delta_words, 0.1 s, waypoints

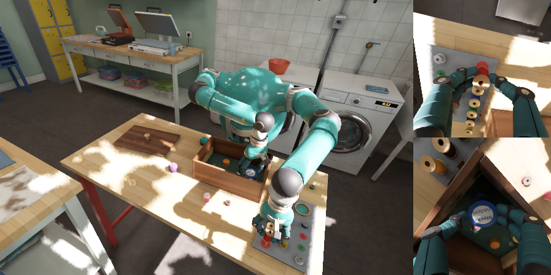R 199 587 587, -2 100 0, -93 -2 -36, 48, tips 0 -33 145, 12 32 146, -12 33 146. L 214 608 340, 3 100 -1, -94 3 33, 18, tips 0 19 145, 12 -15 146, -12 -18 146. Base. Camera 679, 2 58 81, 100 -3 0

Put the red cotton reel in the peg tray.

R right 1 down 8 ccw 1 close 14t500511497i500491498m500491498 L right 0 tipaway 0 close 15t500491496i500506497m500508498 B500500500
